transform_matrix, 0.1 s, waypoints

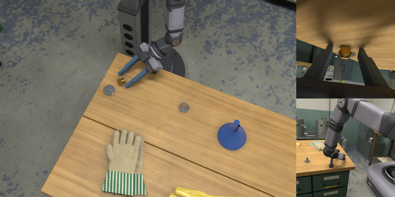R 103 -535 903, -52 -64 -57, 78 -63 0, 56. Camera 479 -1149 2248, -17 39 -91, 91 40 0
matrix: 0.360 0.777 -0.516 0.103 0.443 -0.629 -0.639 -0.535 -0.821 0.002 -0.571 0.903; gripper: 0.056

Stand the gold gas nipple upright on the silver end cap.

matrix: 0.360 0.774 -0.521 0.104 0.430 -0.633 -0.644 -0.534 -0.828 0.008 -0.561 0.904; gripper: 0.016
